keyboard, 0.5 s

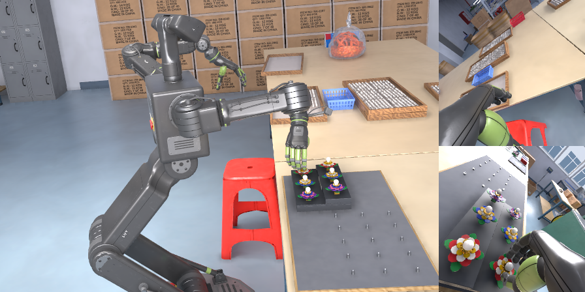R 232 741 1718, 0 100 0, -25 0 -97, 25, tips 15 27 124, 22 67 125, 4 67 125, -12 67 122, -28 69 109. L 1 562 2231, 0 100 0, -98 0 -21, 96, tips 15 12 123, 21 -106 124, 4 -106 125, -13 -107 122, -28 -104 102. Base. Camera 815, -3 35 94, 100 9 0

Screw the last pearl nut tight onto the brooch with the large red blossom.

R> a1 w2 q60
